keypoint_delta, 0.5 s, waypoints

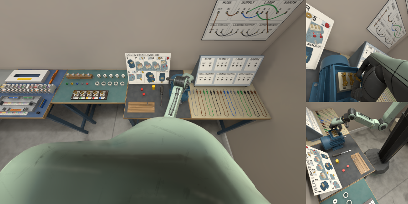R 252 711 555, 13 98 14, 59 -19 78, 4, tips 22 40 129, 24 73 131, 8 52 89, -13 48 80. Base. Camera 914, 0 88 48, 100 0 0

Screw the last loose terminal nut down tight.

R523499505490500490464503500t500500500i500500500m500500500r500500500 B500500500
